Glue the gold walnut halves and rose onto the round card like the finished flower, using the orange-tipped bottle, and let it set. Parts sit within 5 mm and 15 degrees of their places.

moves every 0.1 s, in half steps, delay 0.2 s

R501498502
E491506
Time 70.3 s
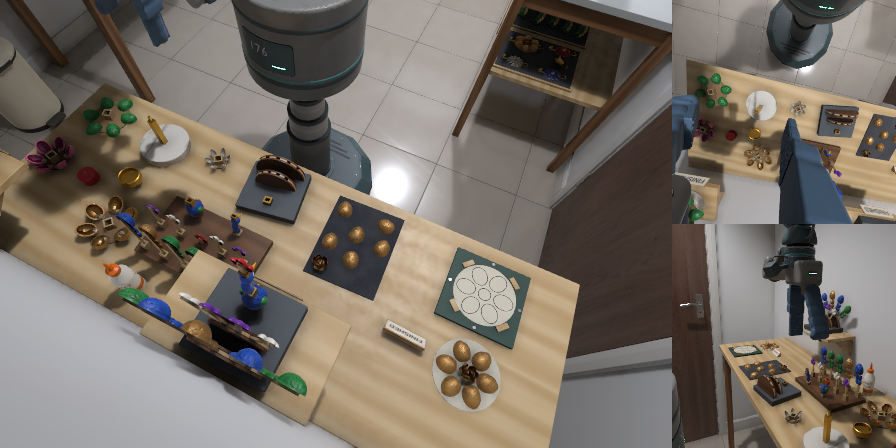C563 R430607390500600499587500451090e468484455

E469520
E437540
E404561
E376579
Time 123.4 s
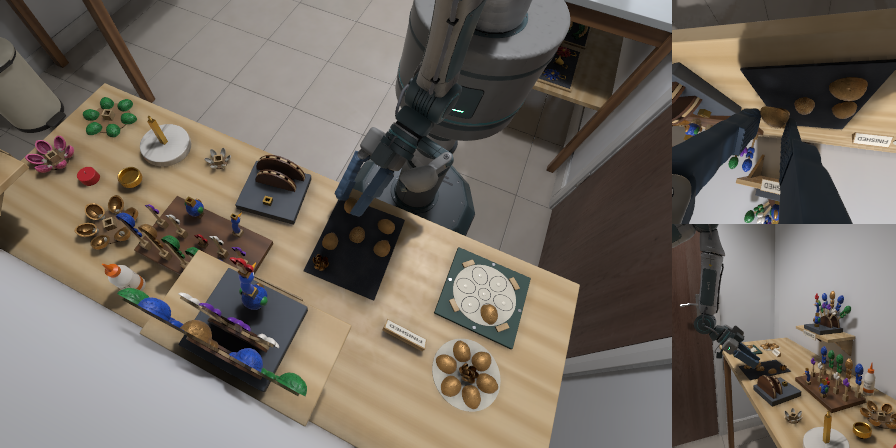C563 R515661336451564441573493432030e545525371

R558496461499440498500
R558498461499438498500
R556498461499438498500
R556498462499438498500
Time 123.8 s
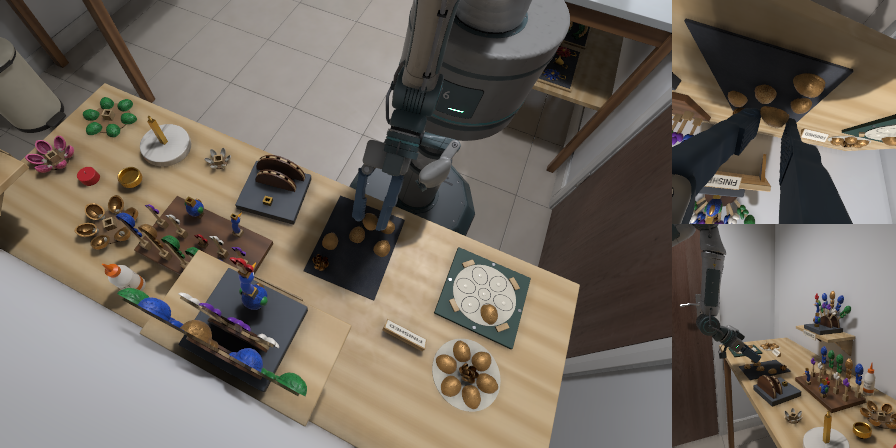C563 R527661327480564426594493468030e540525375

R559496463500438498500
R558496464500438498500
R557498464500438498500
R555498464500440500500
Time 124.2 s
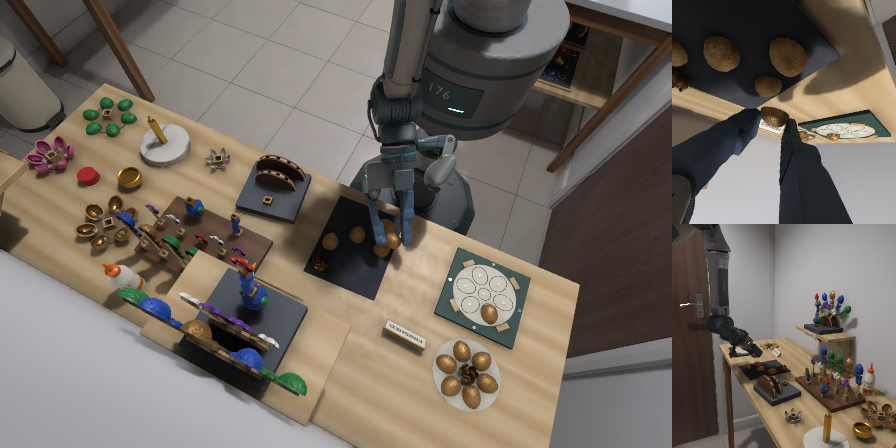C563 R539661319514564425599492512030e537525377

R556498464500440500500
R557498465500440500500
R556498468500440500500
R557498470500440500500
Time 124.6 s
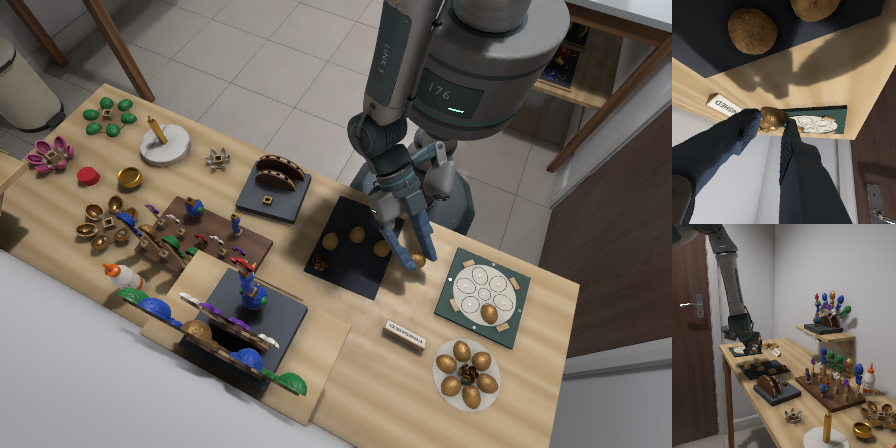C563 R551661311545564438584492554030e538528373

R555496469500440500500
R554498468499442499500
R553500470499446498500
R550504473500452500500
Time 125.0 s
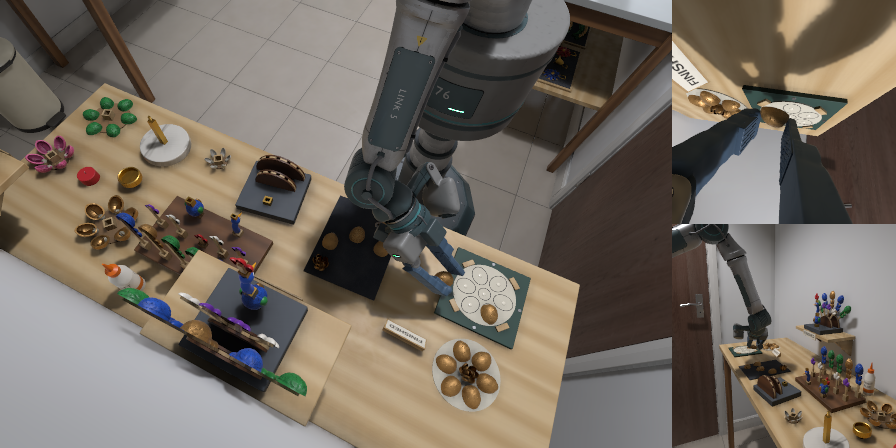C563 R562661304567565464552492585030e542535366

R540508478500470500500
R528510483499488498500
R514506492
hold
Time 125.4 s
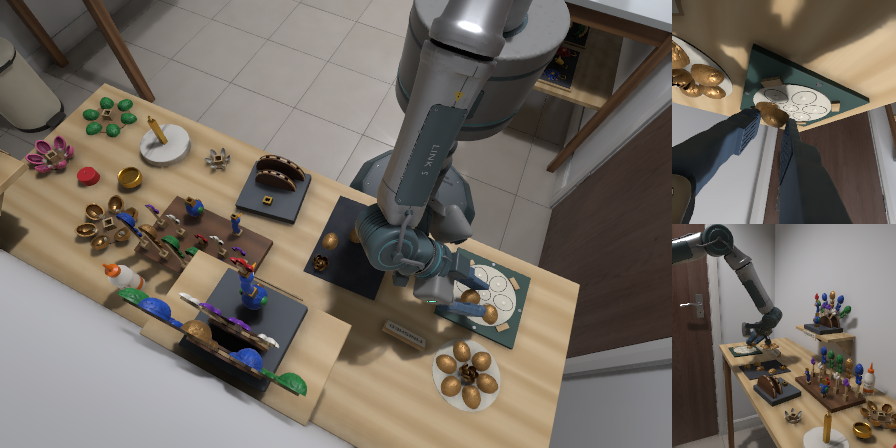C563 R572662297575565489521492597030e548545358

hold
hold
hold
hold
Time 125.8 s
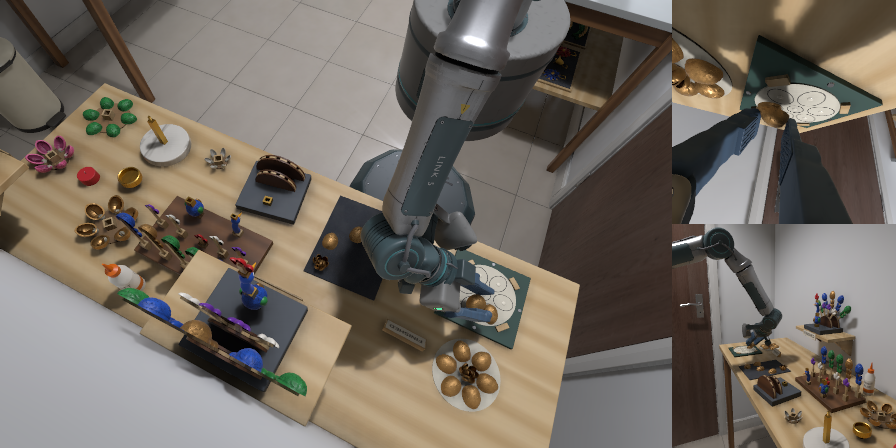C563 R574663296576564489520492598030e549547356

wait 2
R498500505500492500500
R496504506500484500500
R496510506500484500500
R498512507500486500500
R500514506
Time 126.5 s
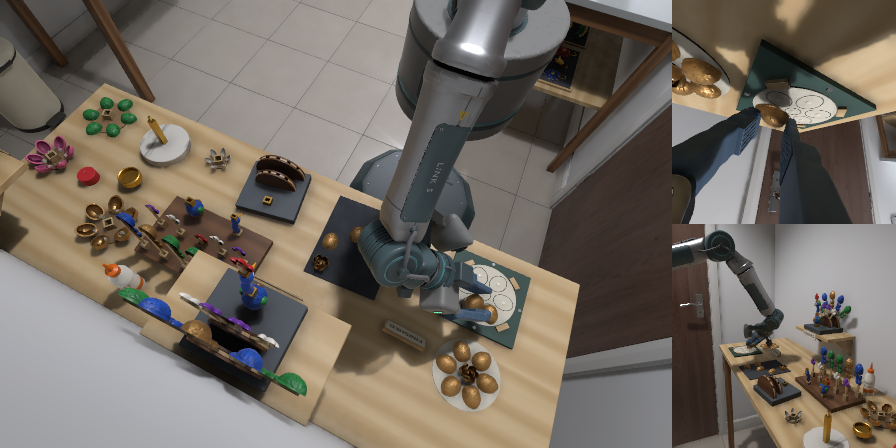C563 R574664296577564495513492599030e549549356

R501514502
R501514502
R499510502
R499504502
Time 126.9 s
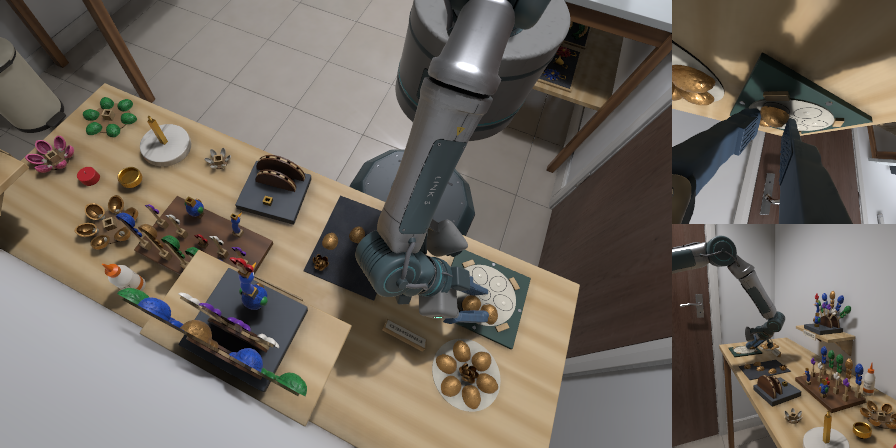C563 R573668297577564499508492599030e549553354

hold
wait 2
R500498502500500500510
R500498502500500500504
hold
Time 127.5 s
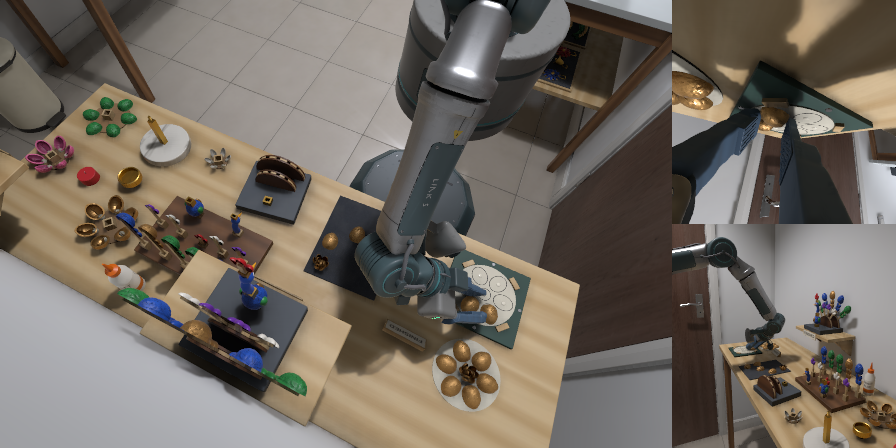C563 R573669297577564499509492599030e548554354

hold
R502496501
R501480504
R499464504500502500500
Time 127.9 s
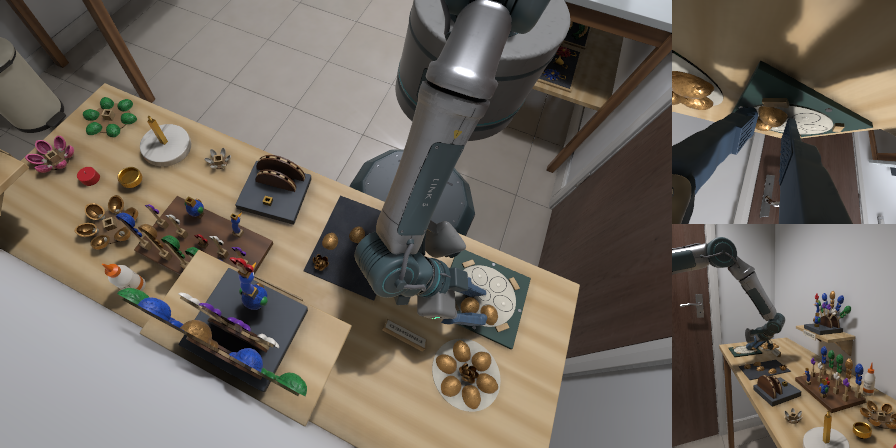C563 R573669297577564498509492599034e548554354

R484460508500514500500
R470468512500530500500
R455480516500544500500
R446492516500552500500
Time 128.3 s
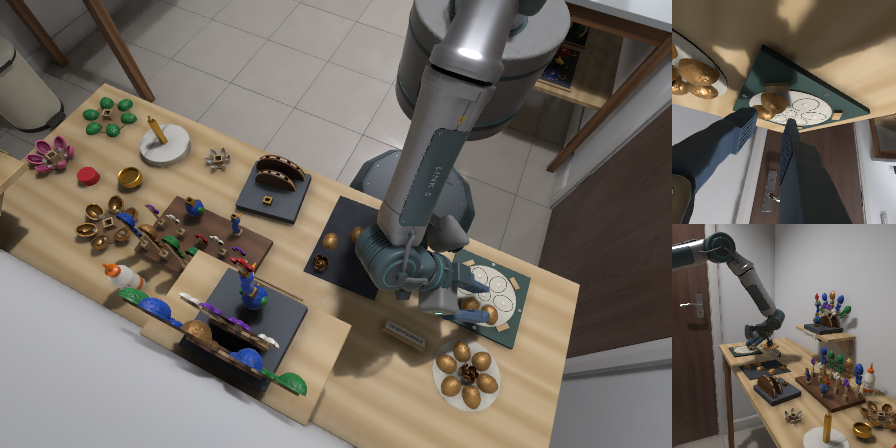C563 R572664298576564495513492599034e548549356

R442498517500556500500
R442498517500558500500
R442498520500558500500
R443500519500556500500
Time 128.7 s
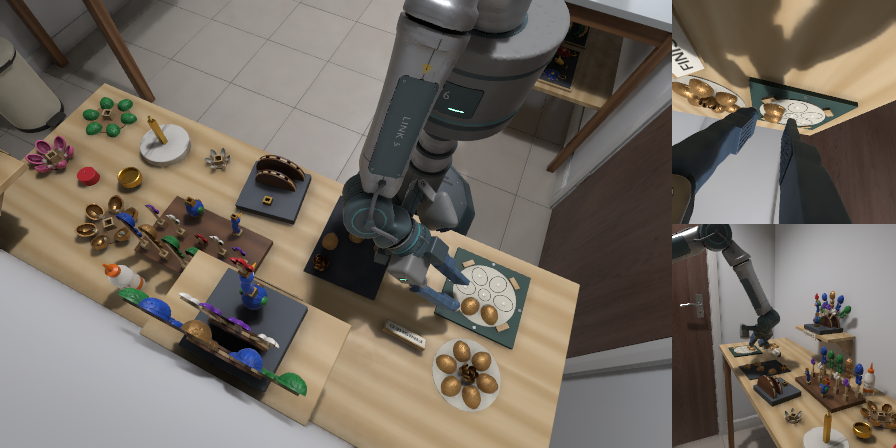C563 R561662301570564468547492588034e541539364

R442500520500556500500
R442500519500556500500
R441498519501556503500
R441498520501556503500
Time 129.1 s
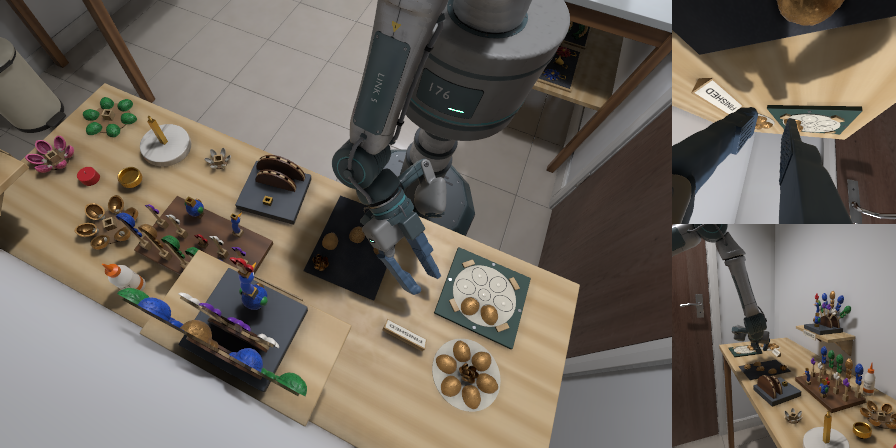C563 R548662304551564442579491560034e536533371

R443498519500556500500
R442500520500558500500
R441500520500558502500
R441498521500558502500
